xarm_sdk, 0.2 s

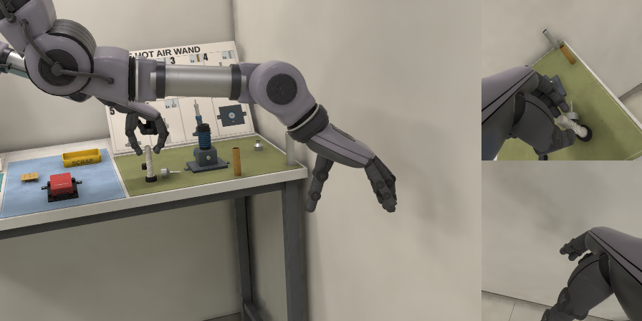R 601 -164 113, 0 0 -100, 100 0 0, 96, tips 15 -12 123, 26 105 124, 5 106 125, -16 106 122, -40 102 103. L 232 347 81, 0 -1 -100, -97 -25 0, 25, tips 15 -27 124, 22 -67 125, 5 -67 125, -11 -40 66, -27 -38 59. Base. Camera 412 -1050 477, 3 95 -30, 100 -5 -7
right.set_servo_cartesian([601.0, -163.6, 113.4, 180.0, 0.0, 90.0])
right.set_gripper_position(850)
right.move_thumb(15.0, -12.0, 123.1)
right.move_index(25.9, 105.4, 124.4)
right.move_middle(5.0, 106.3, 125.3)
right.move_ring(-16.1, 106.2, 121.7)
right.move_little(-39.7, 102.0, 103.2)
left.set_servo_cartesian([231.9, 347.2, 80.9, -180.0, -0.4, -75.4])
left.set_gripper_position(225)
left.move_thumb(14.7, -26.6, 123.9)
left.move_index(22.3, -66.9, 125.2)
left.move_middle(5.0, -67.1, 125.0)
left.move_ring(-11.3, -40.1, 65.9)
left.move_little(-27.1, -37.7, 59.5)
base.move(0.0, 0.0, 0.0)

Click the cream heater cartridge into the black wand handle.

left.set_servo_cartesian([231.8, 348.0, 79.3, -180.0, -0.3, -75.2])
left.set_gripper_position(158)
left.move_thumb(14.7, -30.3, 123.9)
left.move_index(22.3, -63.3, 125.1)
left.move_middle(5.0, -62.5, 125.0)
left.move_ring(-11.4, -40.2, 66.5)
left.move_little(-27.0, -37.7, 58.8)
